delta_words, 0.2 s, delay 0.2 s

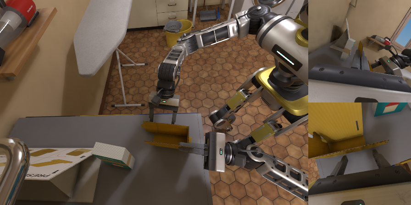R -37 604 285, -17 83 -53, -98 -7 20, 75. L 31 506 154, -98 -17 13, 17 -23 96, 2. Base. Camera 1552, -10 84 53, 99 11 0

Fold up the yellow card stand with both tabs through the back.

R left 14 down 1 near 17 ccw 14 tipleft 3 L left 1 down 4 near 4 tipaway 2 tipright 1 close 2 B500500500
